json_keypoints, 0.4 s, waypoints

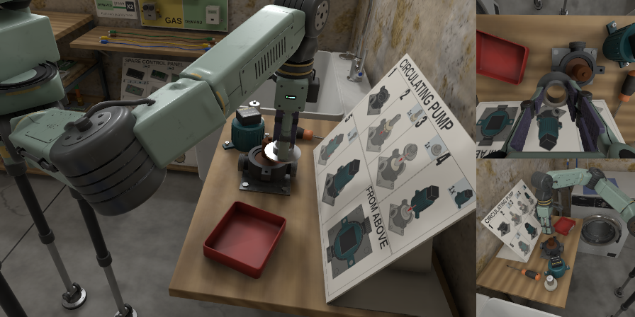R 652 198 128, -1 1 -100, -27 96 1, 40. Base. Camera 790 -364 511, -31 74 -60, 92 40 2
{"arm": {"points": [652.5, 197.3, 248.4, 659.7, 169.2, 128.1, 643.8, 227.1, 128.6]}, "base": [0.0, 0.0, 0.000]}

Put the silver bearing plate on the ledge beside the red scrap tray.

{"arm": {"points": [697.1, 157.3, 186.8, 703.2, 133.5, 66.8, 690.7, 180.7, 66.7]}, "base": [-0.3, -0.4, 0.000]}
